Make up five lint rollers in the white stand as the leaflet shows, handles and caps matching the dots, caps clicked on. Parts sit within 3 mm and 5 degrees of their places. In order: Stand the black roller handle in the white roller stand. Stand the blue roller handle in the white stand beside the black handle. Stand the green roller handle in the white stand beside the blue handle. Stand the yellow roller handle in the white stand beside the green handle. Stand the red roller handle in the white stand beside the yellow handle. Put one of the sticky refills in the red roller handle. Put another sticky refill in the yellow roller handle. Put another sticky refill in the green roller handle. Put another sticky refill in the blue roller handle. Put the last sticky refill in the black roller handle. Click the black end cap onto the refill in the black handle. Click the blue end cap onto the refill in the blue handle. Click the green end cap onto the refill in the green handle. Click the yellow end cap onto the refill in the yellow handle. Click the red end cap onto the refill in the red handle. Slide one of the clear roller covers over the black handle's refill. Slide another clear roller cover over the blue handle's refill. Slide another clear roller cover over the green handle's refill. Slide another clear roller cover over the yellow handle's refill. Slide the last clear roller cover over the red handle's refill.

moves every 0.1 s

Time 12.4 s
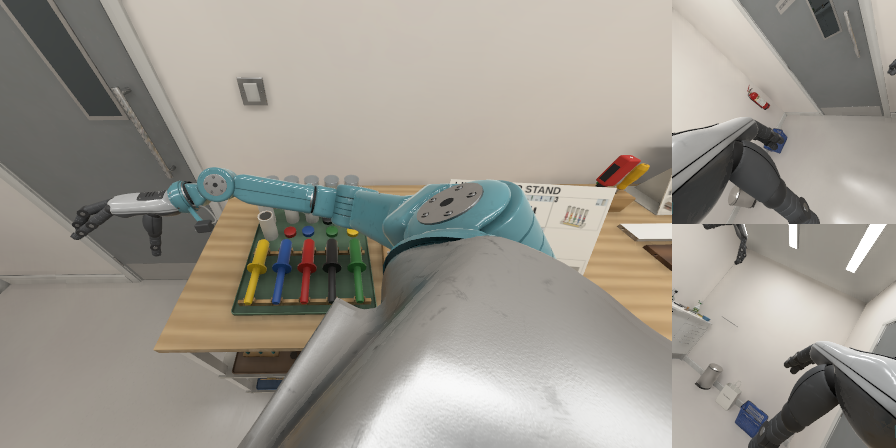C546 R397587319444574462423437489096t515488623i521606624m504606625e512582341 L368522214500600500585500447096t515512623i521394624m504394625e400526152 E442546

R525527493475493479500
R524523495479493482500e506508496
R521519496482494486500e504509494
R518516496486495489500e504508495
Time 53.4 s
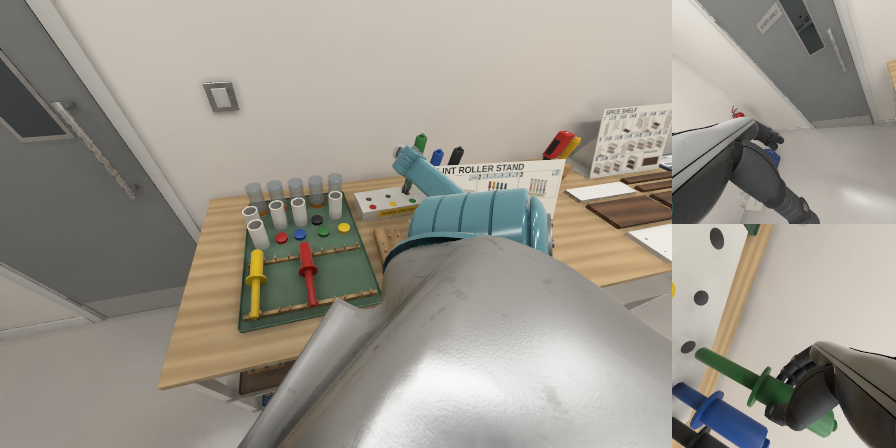C546 R571602431576538553443501582030t515524624i521569625m504569626e579583321 L368522214500600500585500447096t515512623i521394624m504394625e400526152 E442546

hold
R500502500
hold
hold
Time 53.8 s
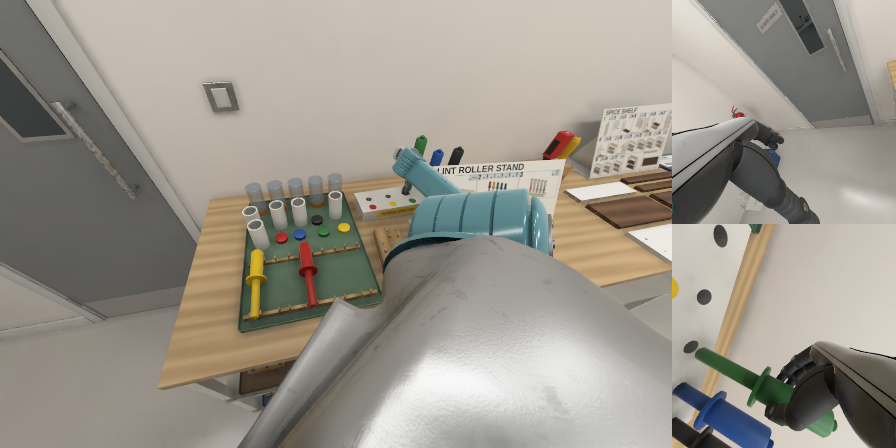C546 R572603431577537552443501582030t515524624i521569625m504569626e579584321 L368522214500600500585500447096t515512623i521394624m504394625e400526152 E442546

R500505499500500501500
R501510499
R501513499499500501500
R500512499
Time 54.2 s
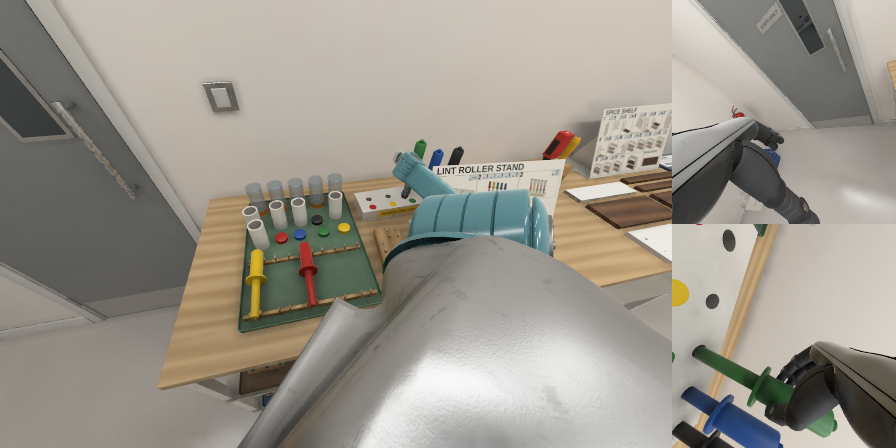C546 R572607431576539552443500582030t515524624i521569625m504569626e578585321 L368522214500600500585500447096t515512623i521394624m504394625e400526152 E442546

R499507500
hold
R500500500
hold
R500501500
R500508500
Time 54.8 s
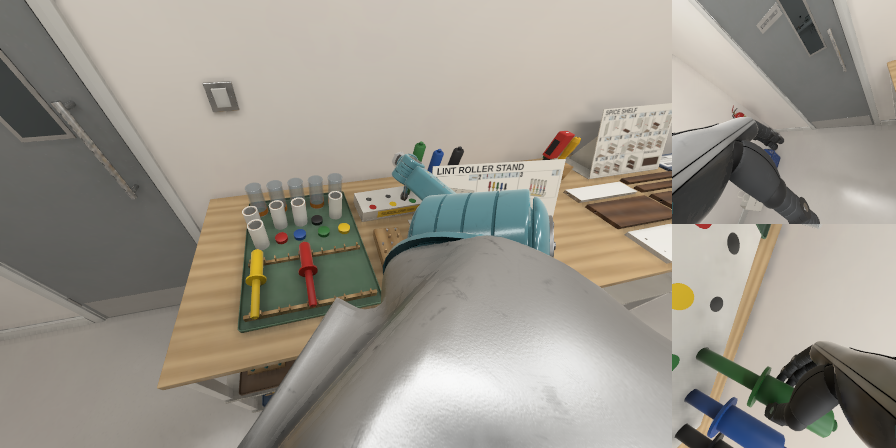C546 R572608431576539552443500582030t515524624i521569625m504569626e578586320 L368522214500600500585500447096t515512623i521394624m504394625e400526152 E442546

R500515500
R500517500
R500516500
R500513499
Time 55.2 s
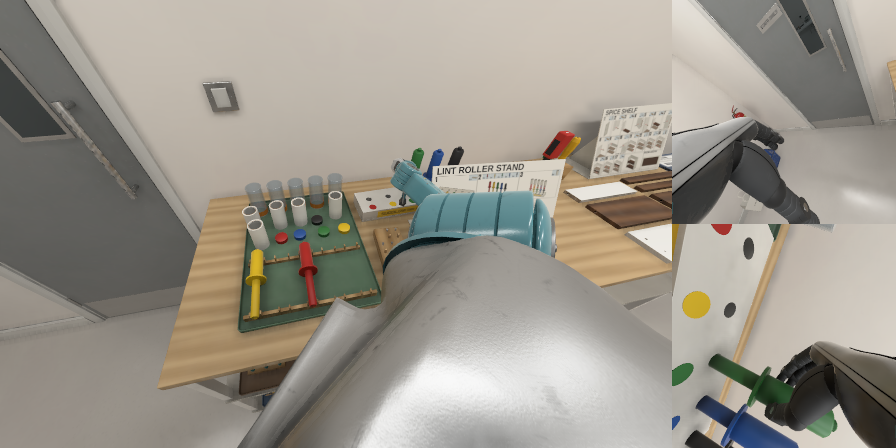C546 R572614431576539552443501582030t515524624i521569625m504569626e575589320 L368522214500600500585500447096t515512623i521394624m504394625e400526152 E442546

R500510499
R500506500
hold
hold
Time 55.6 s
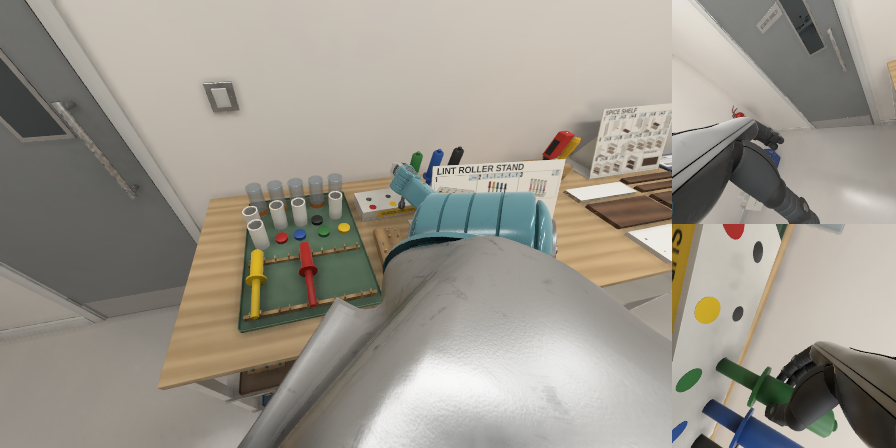C546 R572617431576539552443500582030t514523624i521569625m504569626e574590320 L368522214500600500585500447096t515512623i521394624m504394625e400526152 E442546

Rt503525492i499483495m501490496
Rt501509498i500494499m500497499
Rt500499500i500501500m500501500
Rt500499500i500501500
Rt500499500i500502500m500502500
Rt500499500i500502500m500502500
Rt501495500i500506500m500506500
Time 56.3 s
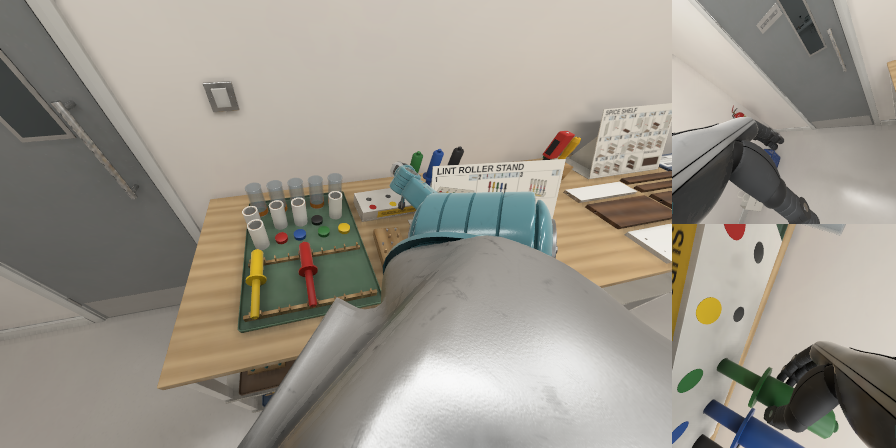C546 R572618431576539552443501582036t514520624i521572626m503572626e574590319 L368522214500600500585500447096t515512623i521394624m504394625e400526152 E442546

Rt501495500i500506500
Rt501497500i500503500
hold
hold
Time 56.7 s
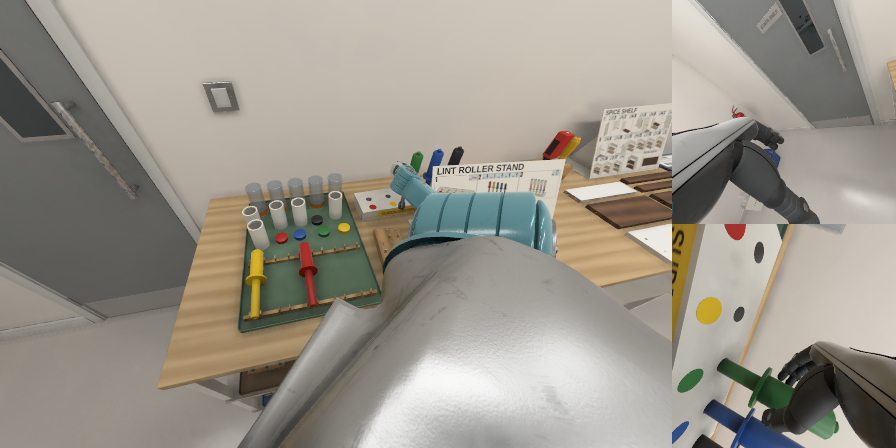C546 R572618431576539552443501582045t515517624i521576626m503576626e574590319 L368522214500600500585500447096t515512623i521394624m504394625e400526152 E442546

hold
R490495493
R479490485e503502494
R468488477499499501500
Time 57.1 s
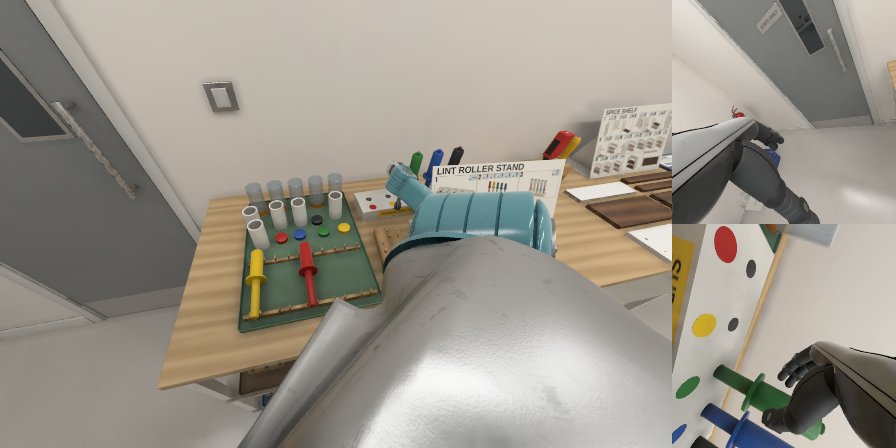C546 R566615427576539552443500582044t515517624i521576626m503577626e575590318 L368522214500600500585500447096t515512623i521394624m504394625e400526152 E442546

R460489473497498502500i500501500
R458492471492496503500
R458496472487494505500
R460499473484492506500
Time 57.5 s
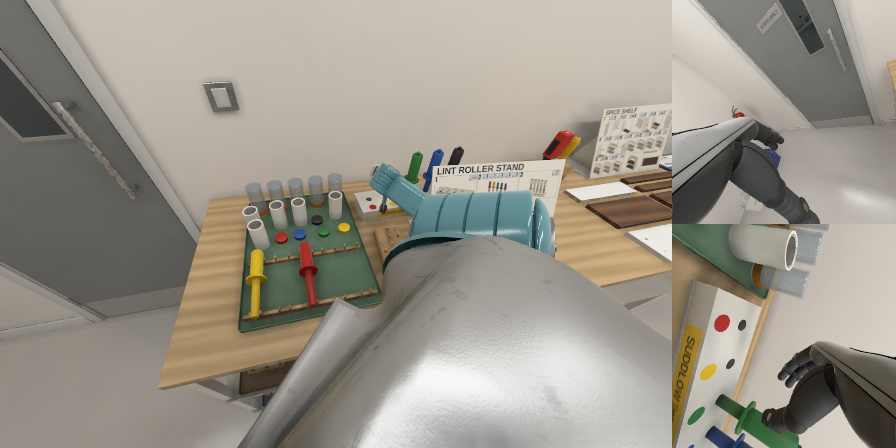C546 R548613415569550551437508577045t515517624i521577626m503577626e575591316 L368522214500600500585500447096t515512623i521394624m504394625e400526152 E442546

R462500474483492506500
R463500474483492506500
R463500475483491507500e497493512
R463501475483491507500
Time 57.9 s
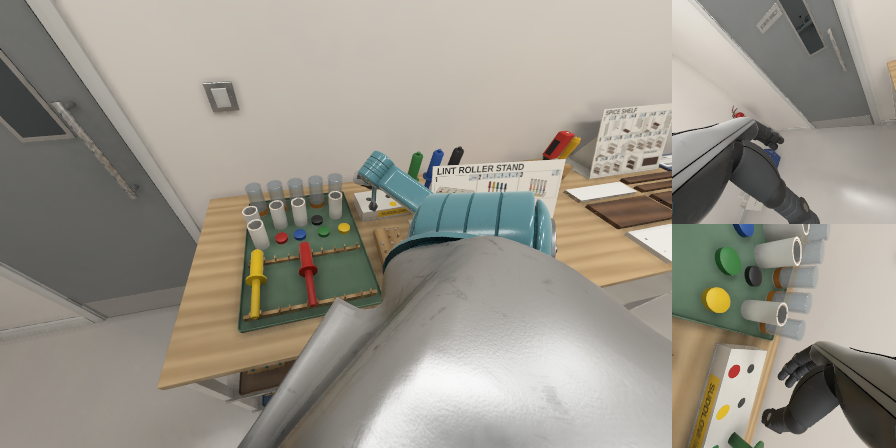C546 R532613403558568545427519566045t515517624i521577626m503577626e575589320 L368522214500600500585500447096t515512623i521394624m504394625e400526152 E442546

R463502475483492507500m501501500
R463502476483492507500
R463502476483492507500
R463501476483492507500
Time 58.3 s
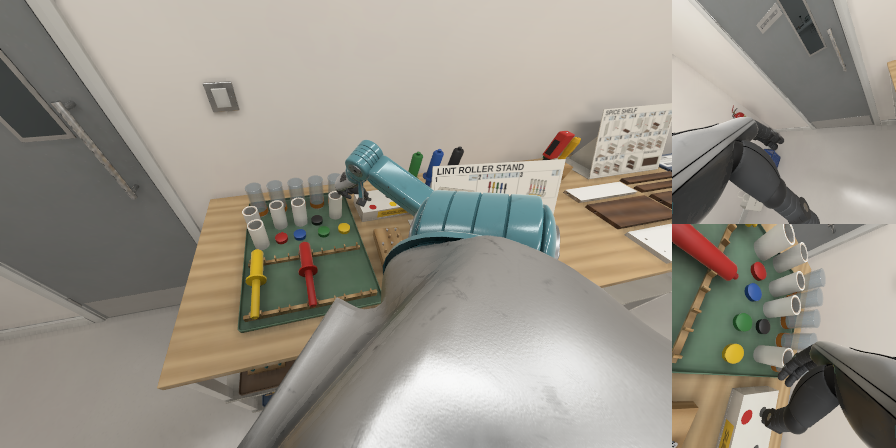C546 R516615392546582533418526551045t515517624i521577626m504577626e570588325 L368522214500600500585500447096t515512623i521394624m504394625e400526152 E442546

R463501476483492507500t500499500i500501500
R463502476483492507500
R463502476483491507500
R463502476483491507500
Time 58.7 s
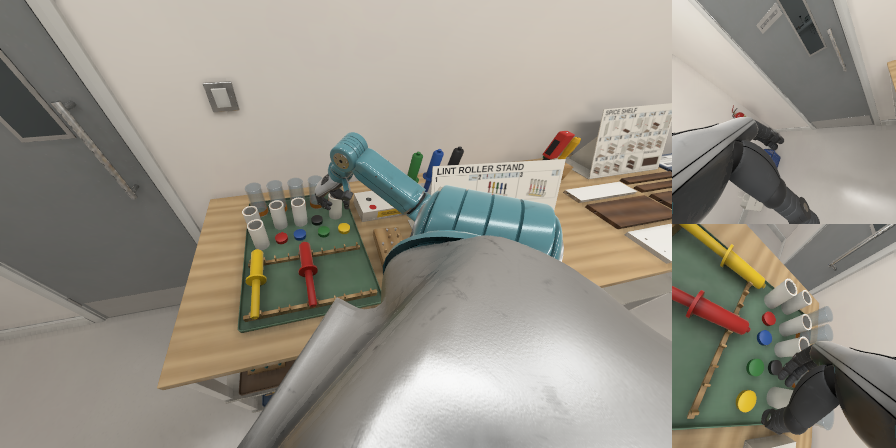C546 R500616381535592517410528533046t515516624i521578626m504577626e563588331 L368522214500600500585500447096t515512623i521394624m504394625e400526152 E442546

R464503476484492507500
R463503476484492507500
R463503476483492507500
R463503477483492507500
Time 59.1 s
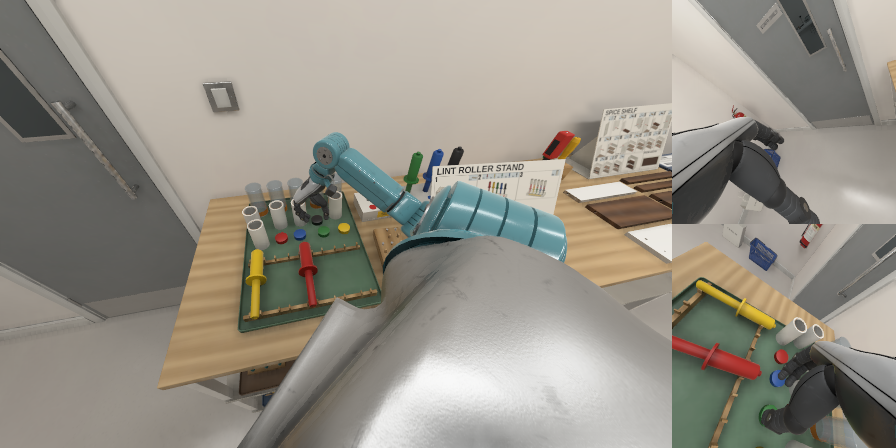C546 R484617370525597497404525515047t515516624i521578626m504577626e552590334 L368522214500600500585500447096t515512623i521394624m504394625e400526152 E442546

R463503477484492507500m500501499
R463503476484492507500
R463503476484492507500
R463504476484492507500
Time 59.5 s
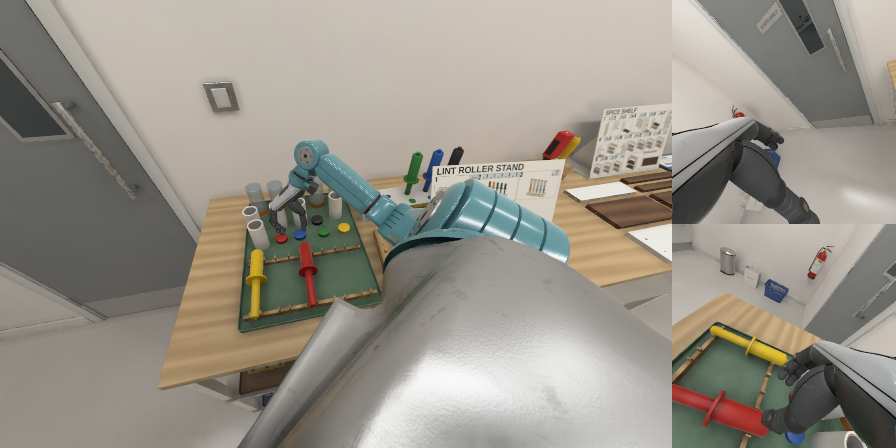C546 R468619359517596477402517498047t515516624i521578626m504578625e539593335 L368522214500600500585500447096t515512623i521394624m504394625e400526152 E442546

R463505476483492507500t500499500i500501500e464507495
R463507477483492507500
R463509477484492507500
R462514475486492506500
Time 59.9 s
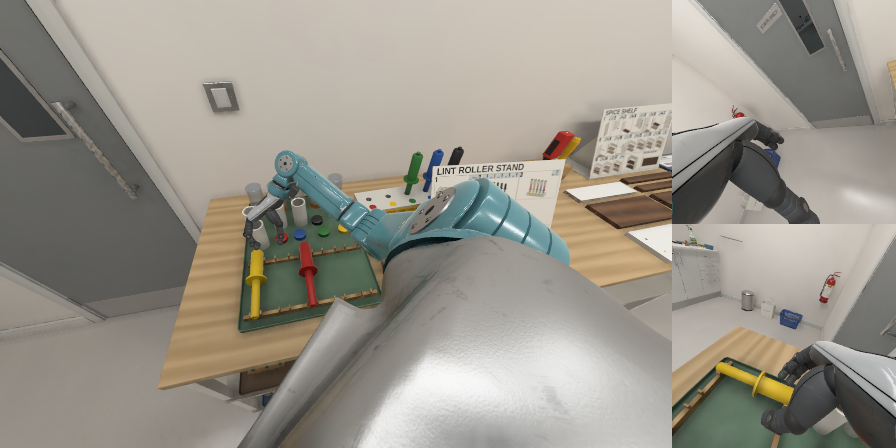C546 R452622348513589456402506483048t515515624i521578626m504578625e524595333 L368522214500600500585500447096t515512623i521394624m504394625e400526152 E442546

R463518476488494505500
R473521482493496503500
R486521490497499502500
R495514497
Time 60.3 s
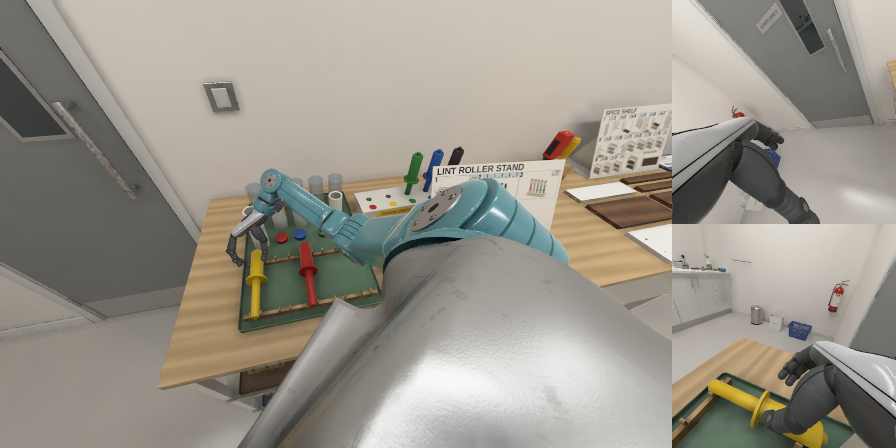C546 R442630341512584448402500478048t515515624i521579626m504578625e514595330 L368522214500600500585500447096t515512623i521394624m504394625e400526152 E442546

hold
hold
R500500500
R500501500
R499508501
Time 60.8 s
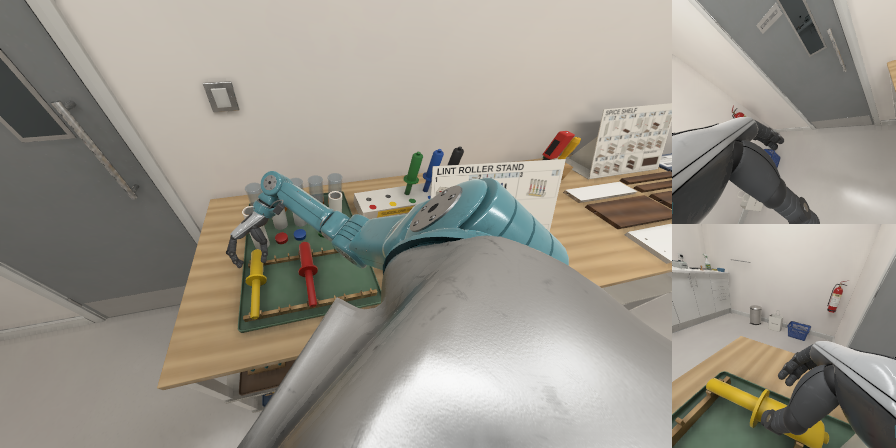C546 R442631341511585448402500479048t515515624i521579626m504578625e514596329 L368522214500600500585500447096t515512623i521394624m504394625e400526152 E442546

R499517501
R499524501
R499527501
R500523501
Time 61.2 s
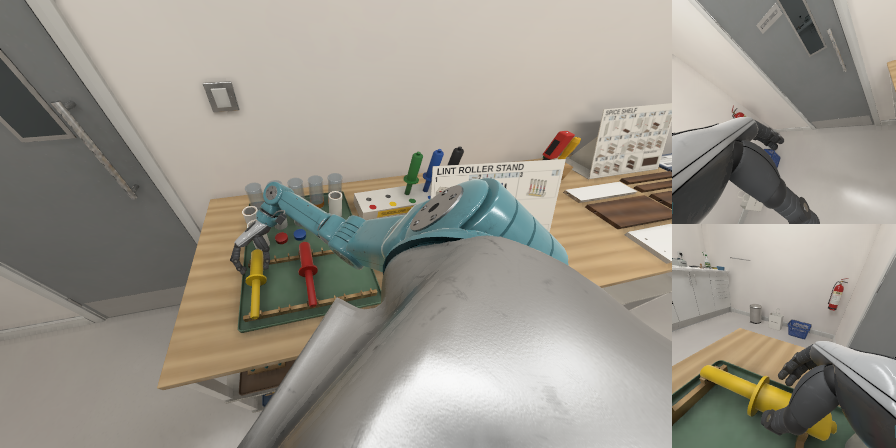C546 R441641342511584448402500479048t515515624i521579626m504578625e512596328 L368522214500600500585500447096t515512623i521394624m504394625e400526152 E442546

R500516500
R500508500501500500500
R500503500
hold
Rt500503500i500497500m500498500
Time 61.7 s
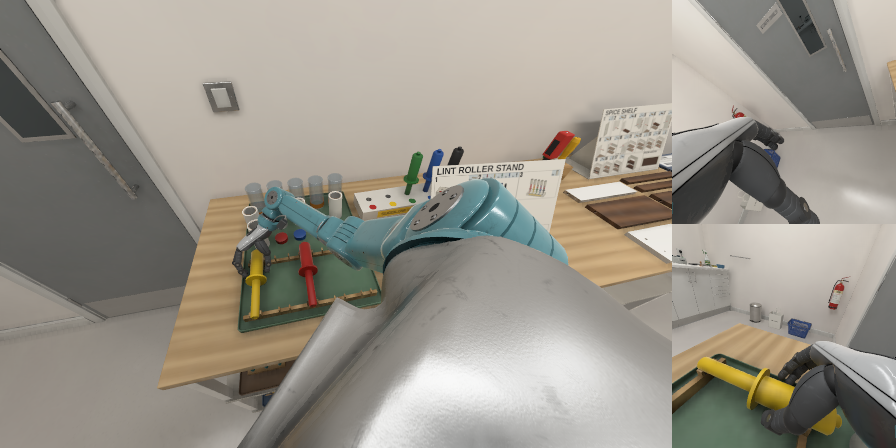C546 R441644342511585448402500478048t515515624i521579626m504578625e511596328 L368522214500600500585500447096t515512623i521394624m504394625e400526152 E442546

Rt500509500i500491500m500492500
Rt500512500i500488500m500489500
Rt500511500i500489500m500489500
Rt501506499i500495499m500499500
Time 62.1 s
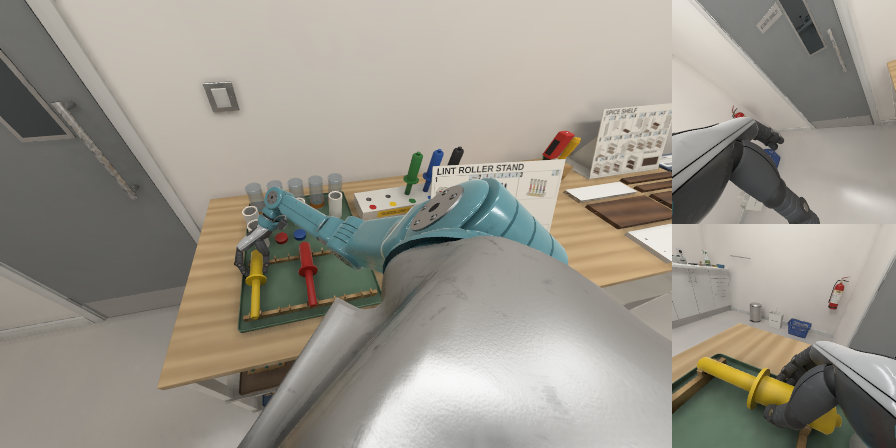C546 R441644342511585448402500478032t515522625i521570626m504570625e511596328 L368522214500600500585500447096t515512623i521394624m504394625e400526152 E442546

Rt502518495i499489496m500498498
Rt503531489i499482493m500494496
Rt503531489i499480493m500491497
Rt503532489i499477493m500489497
hold
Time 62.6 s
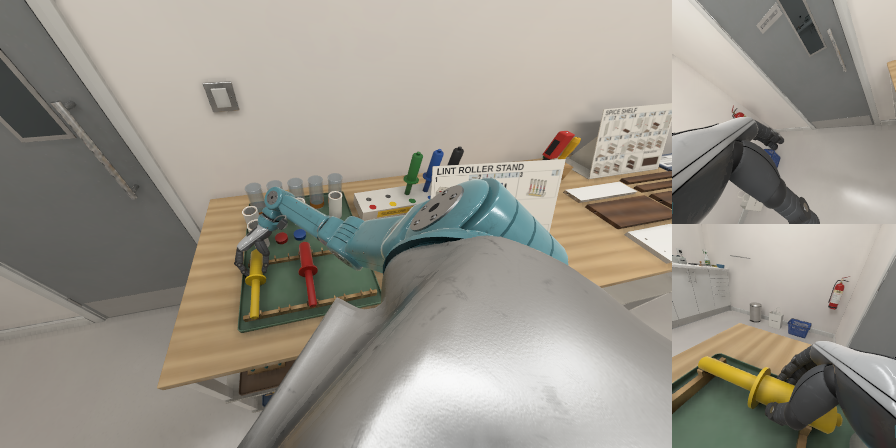C546 R441644342511585448402500478030t515525624i520570625m504570625e511596328 L368522214500600500585500447096t515512623i521394624m504394625e400526152 E442546

hold
Rt504532488
hold
R500498500
R500486500
R501472501501500499500
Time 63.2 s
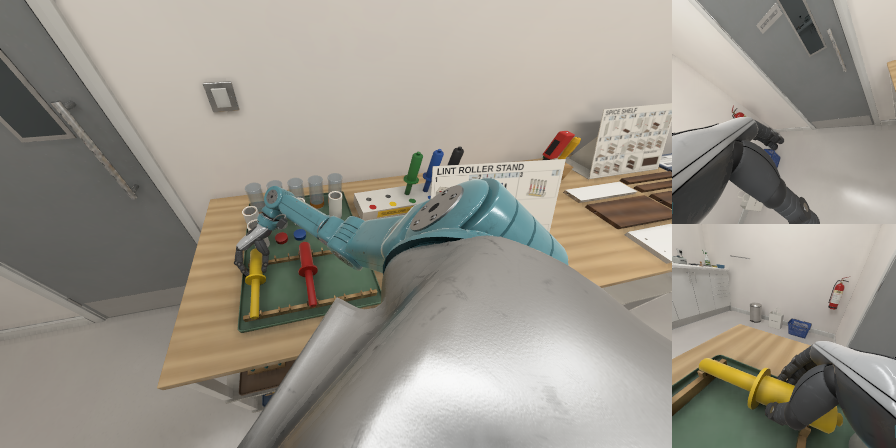C546 R441642342511585448402500478030t515525624i520570625m504570625e512596328 L368522214500600500585500447096t515512623i521394624m504394625e400526152 E442546

R503458504505502498500
R506449507509504497500
R512447512512507496500
R517451518515508496500
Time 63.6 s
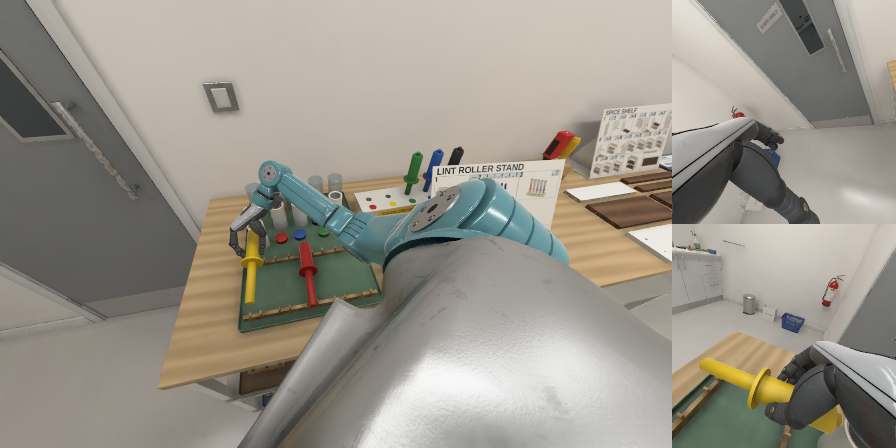C546 R444622345512590459401506485030t515525624i520570625m504570625e518595332 L368522214500600500585500447096t515512623i521394624m504394625e400526152 E442546

R522458525516508495500
R526465531516508495500
R530474536516508495500e520487515
R533481539517508495500e522488512
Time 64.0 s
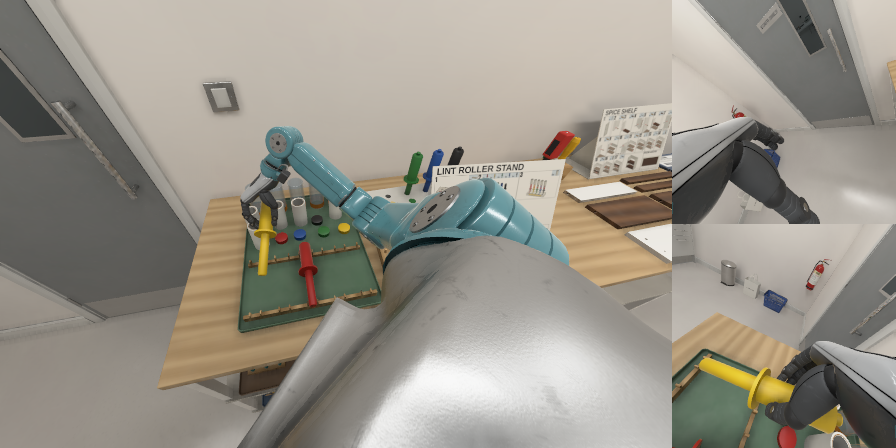C546 R453608356514596477401514498030t515525624i520570625m504570625e526589339 L368522214500600500585500447096t515512623i521394624m504394625e400526152 E442546

R534488540517508495500t503531488i500477492
R535492540517509495500
R537495539517509495500
R538495539517508494500
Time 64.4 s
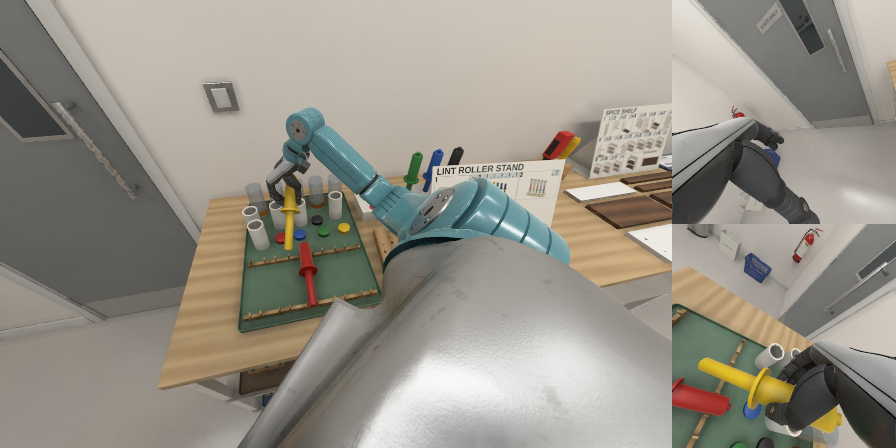C546 R468604374519598500403519515030t515525624i520570625m504570625e538585342 L368522214500600500585500447096t515512623i521394624m504394625e400526152 E442546

R539496537517508494500
R540496536517508495500
R542496534517508495500
R544496532517509495500e529497493
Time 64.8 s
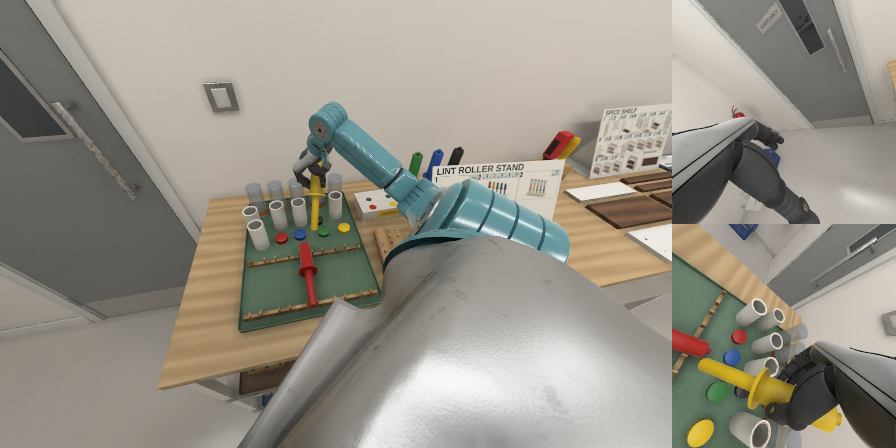C546 R488602393529593523408521534030t515525624i521570625m504570625e551581342 L368523214500600500585500447096t515512623i521394624m504394625e400526152 E442546

R545496530517509495500e527500490
R546497529517509494500e526501488
R547497527517509494500e525503485
R548497525517508494500
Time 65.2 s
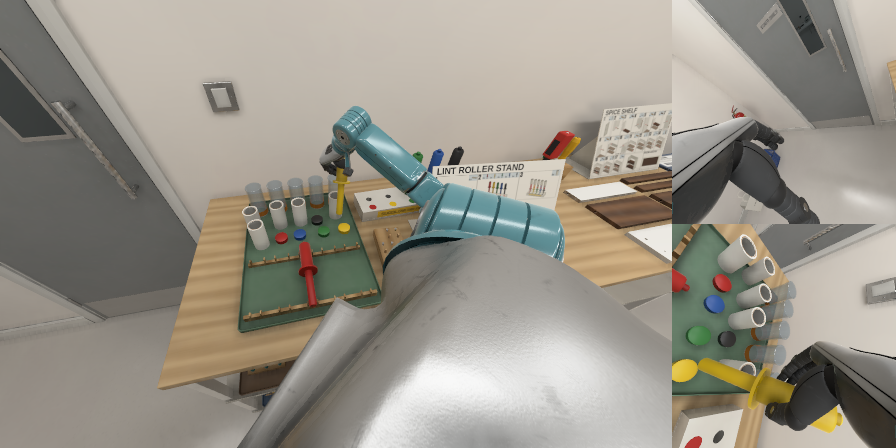C546 R508600406540582541415517550030t515525624i521570625m504570625e563581337 L368522214500600500585500447096t515512623i521394624m504394625e400526152 E442546

R549497523517508494500
R550498522517509495500
R550499522518509495500
R550501521517509494500
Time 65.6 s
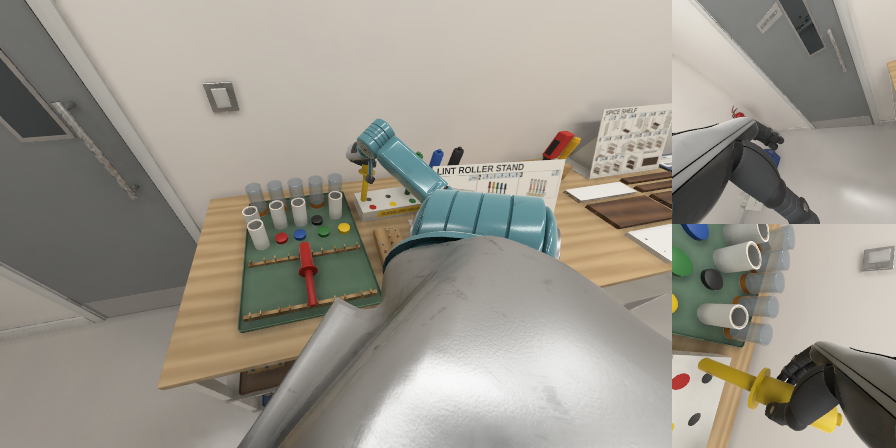C546 R529598417551567554423508563030t515525624i521569625m504570625e571585328 L368522214500600500585500447096t515512623i521394624m504394625e400526152 E442546

R550504521515508495500
R548507521512506496500
R537511516508504497500
R524514510
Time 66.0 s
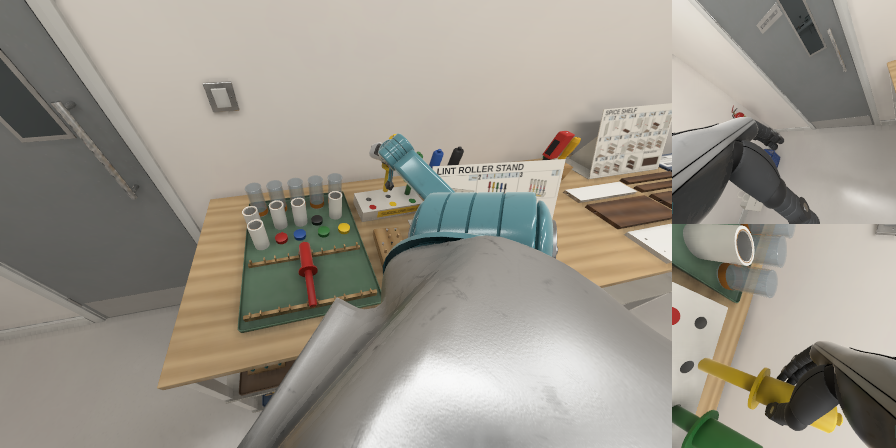C546 R547599425560554559429501570030t515525624i521569625m504570625e575588322 L368522214500600500585500447096t515512623i521394624m504394625e400526152 E442546

R511511505
hold
hold
hold
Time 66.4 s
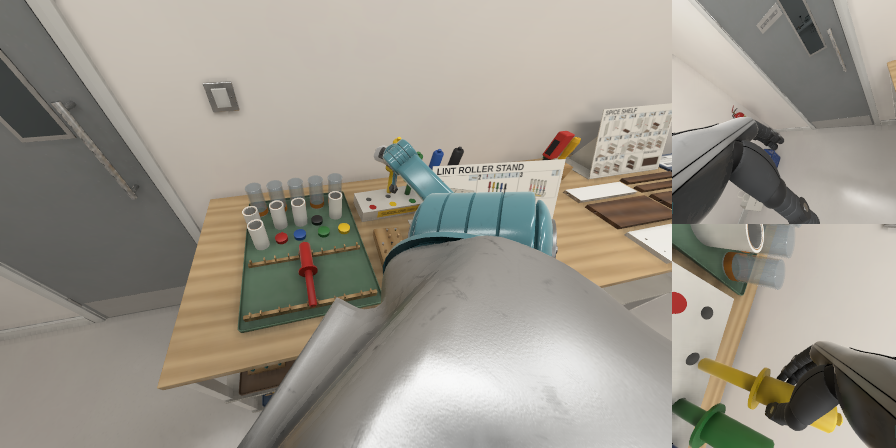C546 R552602427561553560430500571030t515525624i521569625m504570625e575588321 L368522214500600500585500447096t515512623i521394624m504394625e400526152 E442546

R501506498500500501500
R502512498499500502500
R501514498499500502500
R500512499
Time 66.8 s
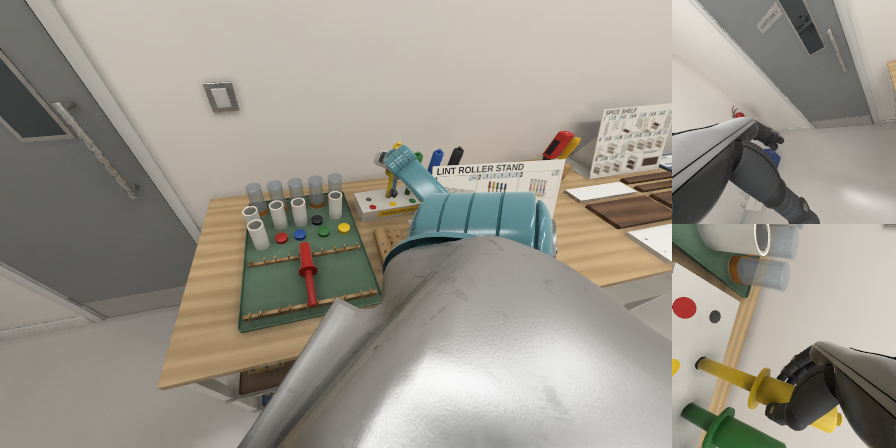C546 R552606426559554559430500571030t515525624i521569625m504570625e575590319 L368522214500600500585500447096t515512623i521394624m504394625e400526152 E442546

R500507500
Rt502531488
hold
hold
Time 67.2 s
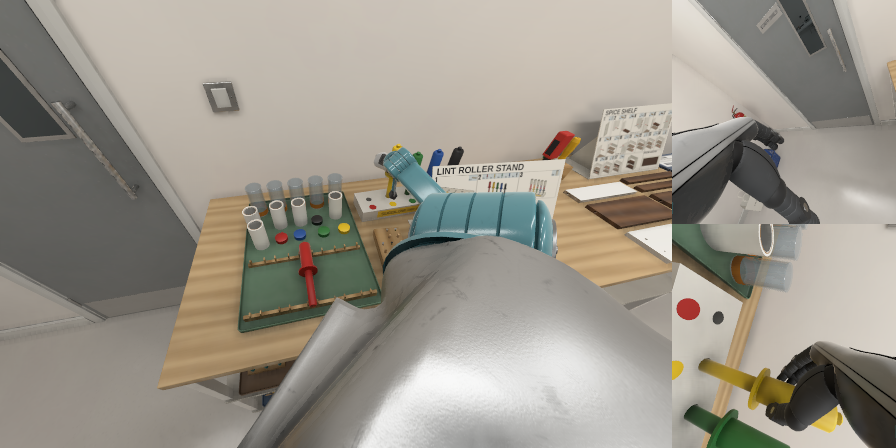C546 R552608426559554559430499571030t514525624i521569625m504570625e574591319 L368522214500600500585500447096t515512623i521394624m504394625e400526152 E442546

R500508500
R500515500
R500518500
R500517500
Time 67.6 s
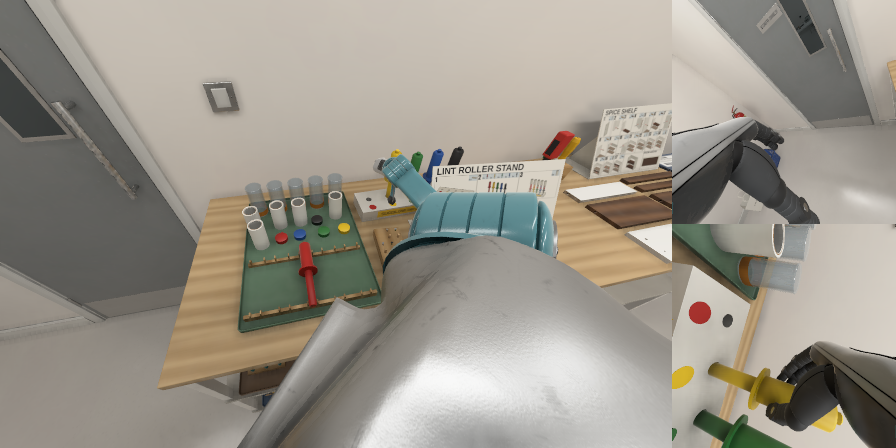C546 R552614426559554559430499571030t514525624i521569625m504570625e573592318 L368522214500600500585500447096t515512623i521394624m504394625e400526152 E442546

R500514499
R500510499
R500505500
hold
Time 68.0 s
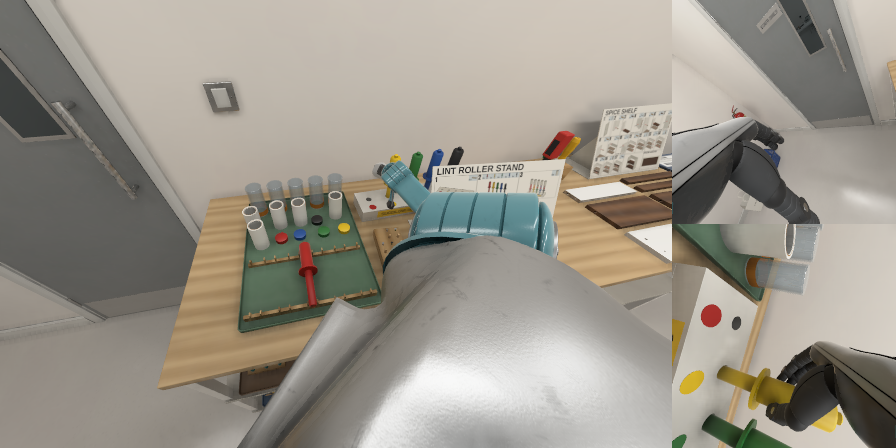C546 R552617426559554559430499571030t514525624i520569625m504570625e572594317 L368522214500600500585500447096t515512623i521394624m504394625e400526152 E442546

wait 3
Rt502516496i500488497m500494498
Rt500499500i500499500m500499500
Ri500501500m500501500
Rt500499500i500502500m500502500
Ri500502500m500503500
Rt500499500i500503500m500503500
Rt501494500i500506500m500505500
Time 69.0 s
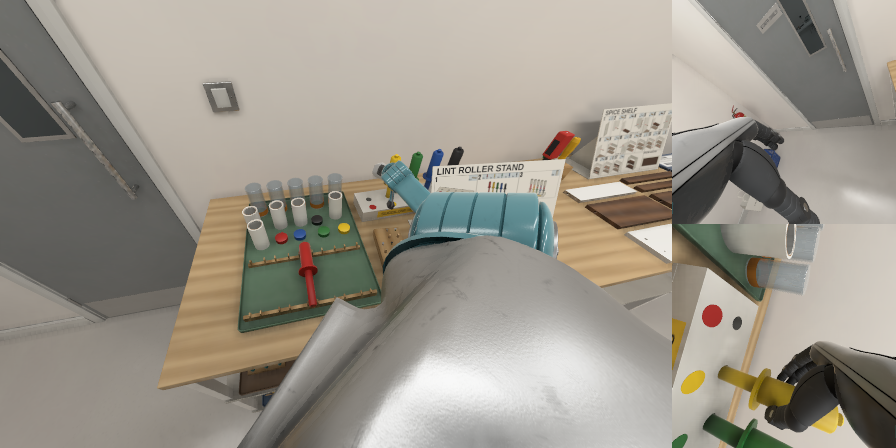C546 R552617426559555559430499571036t514522624i521572625m504573625e572594317 L368522214500600500585500447096t515512623i521394624m504394625e400526152 E442546

Rt501495500i500505500m500503500
Ri500502500
Rt501499500
hold
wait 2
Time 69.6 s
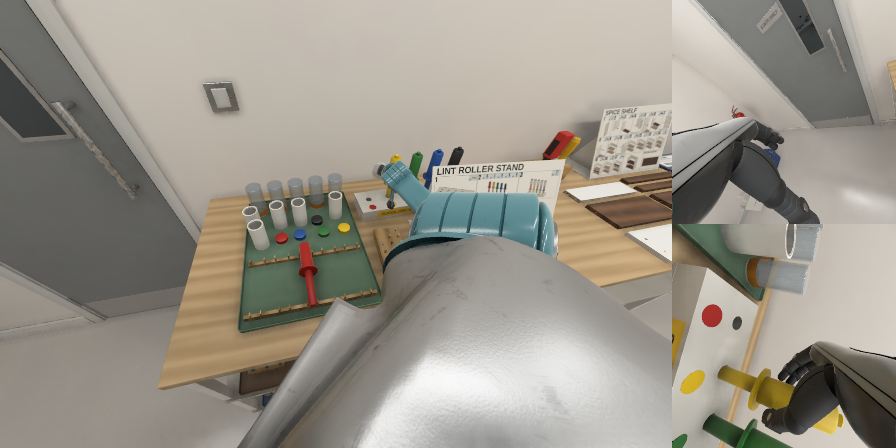C546 R552617426559554559430499571044t515517624i521576625m504576625e572594317 L368522214500600500585500447096t515512623i521394624m504394625e400526152 E442546

R492493492
R483486483
R474482474498499501500
R468484468494497502500m500501500
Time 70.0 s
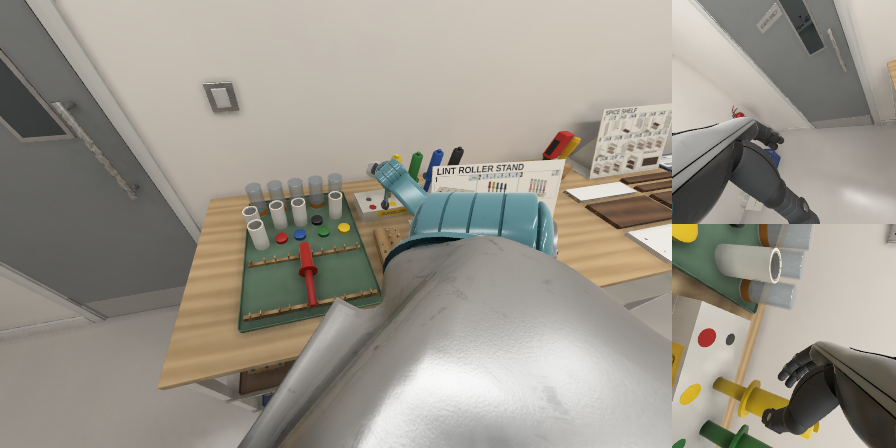C546 R544612418558556559429500570044t515517624i521576625m504576625e572595314 L368522214500600500585500447096t515512623i521394624m504394625e400526152 E442546

R468490467489493503500
R472497470486491504500
R475500473484490505500
R475502474483490505500i501501500
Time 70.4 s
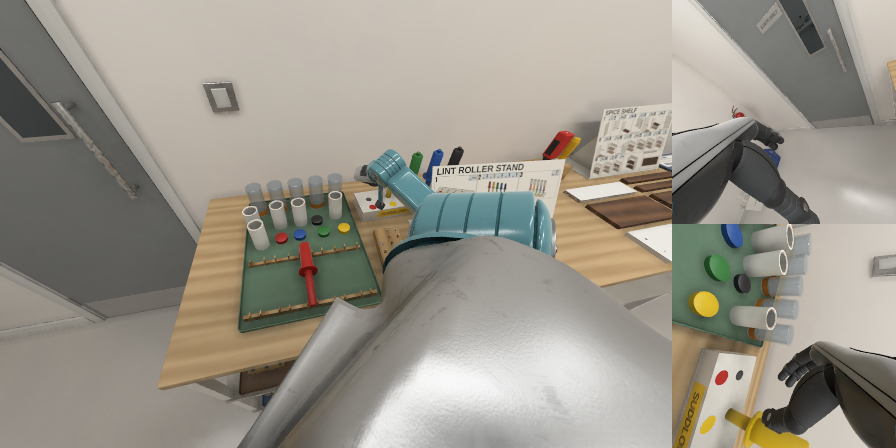C546 R532611405547571553420509559045t515517624i521576625m504577625e574593315 L368522214500600500585500447096t515512623i521394624m504394625e400526152 E442546

R475503474483490505500
R475503474483490505500t500499500
R475503475483490505500
R475504475483490505500
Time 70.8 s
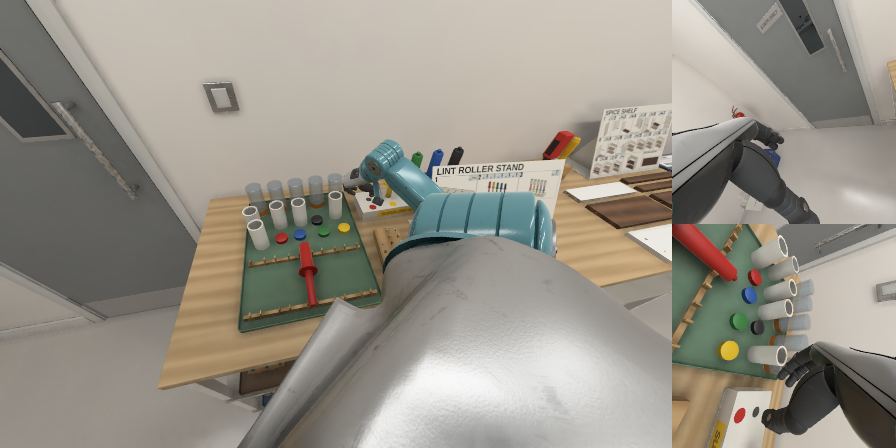C546 R521613393535584540412516544046t515516624i522577625m504577625e575590319 L368522214500600500585500447096t515512623i521394624m504394625e400526152 E442546

R474504475483490505500
R474504475483490505500m500501500
R475504475483490505500
R475504475483490505500
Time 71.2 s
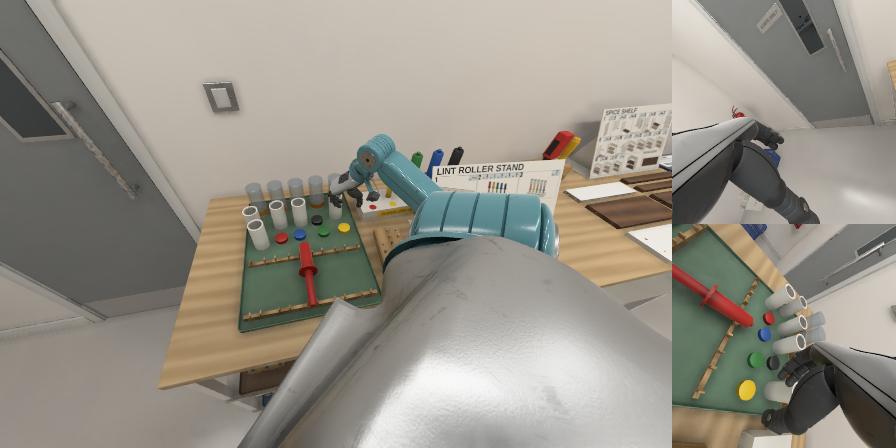C546 R509615382524594523405518526046t515516624i522577625m504578625e572589323 L368522214500600500585500447096t515512623i521394624m504394625e400526152 E442546

R475505475483490505500
R475505475483490505500i500501500
R475504475484491506500
R475504475484491506500
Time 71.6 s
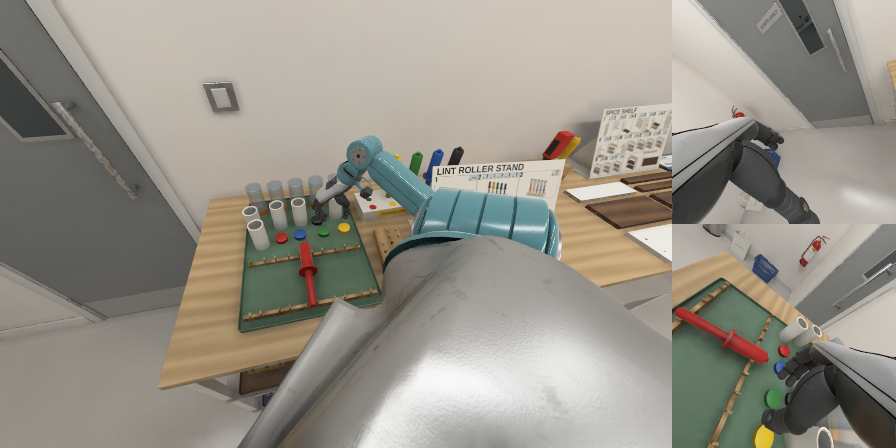C546 R500617372517598505402516510047t515516624i522578625m504578625e567589327 L368522214500600500585500447096t515512623i521394624m504394625e400526152 E442546

R475505475484490505500
R475506476484490505500t500499500m500501500
R475508476483490505500
R474510476483490505500
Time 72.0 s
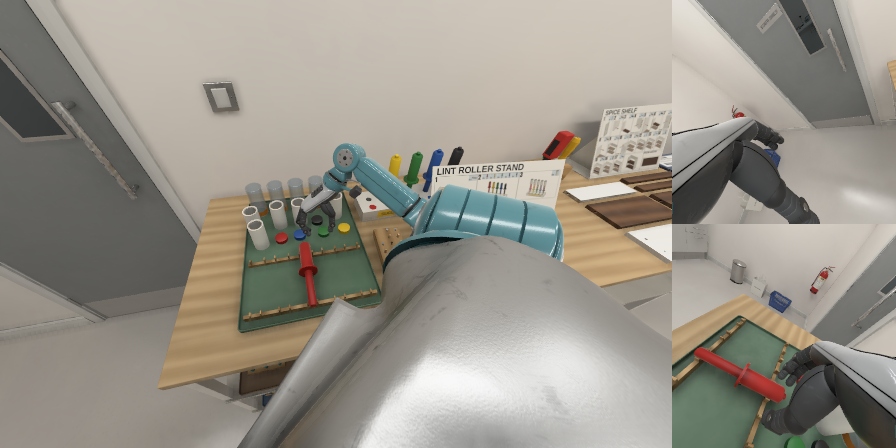C546 R487620359510598480401508490048t515515624i522578625m504579625e560591330 L368522214500600500585500447096t515512623i521394624m504394625e400526152 E442546

R474515476484491505500
R476520477486492505500
R483523483490494503500
R491523491495497502500
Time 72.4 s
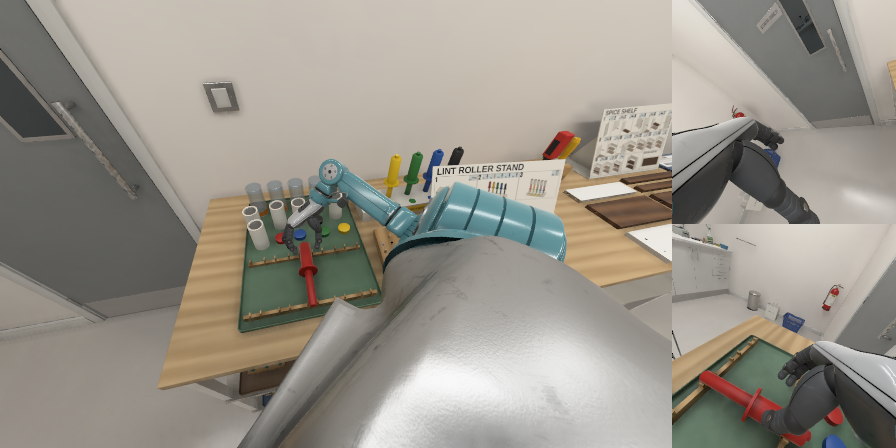C546 R479628350508593464402500479048t515515624i522578625m504579625e551595330 L368522214500600500585500447096t515512623i521394624m504394625e400526152 E442546

R496515496
R499506499500500500500
R500500500
hold
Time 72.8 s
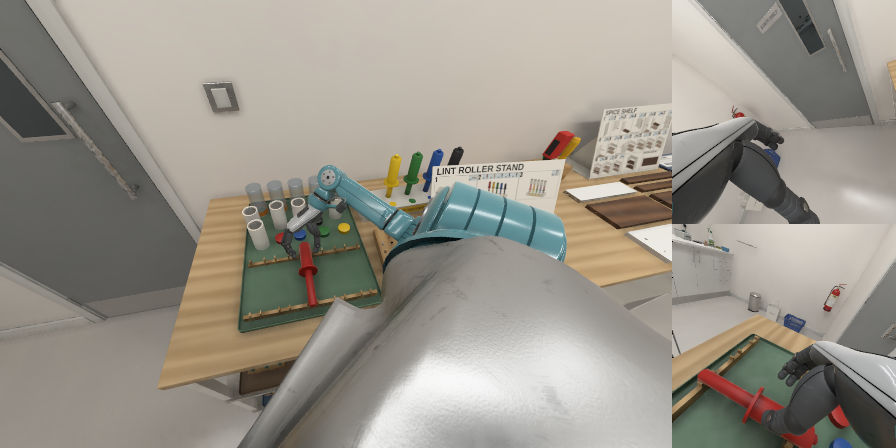C546 R478631349508593464402500479048t515515624i522578625m504579625e550596329 L368522214500600500585500447096t515512623i521394624m504394625e400526152 E442546

R501501500
R501509501
R501517501
R501524500
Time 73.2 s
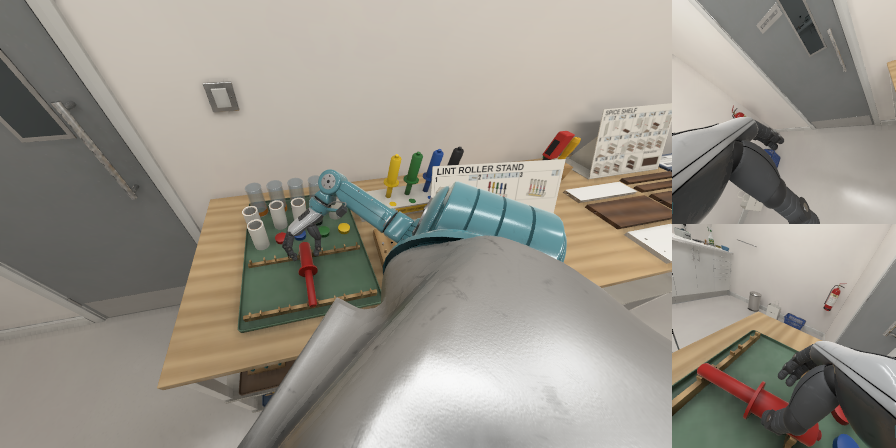C546 R478634350508593464402500479048t515515624i522578625m504579625e550597328 L368522214500600500585500447096t515512623i521394624m504394625e400526152 E442546

R501526500
R501522500
R500516500
R500509500
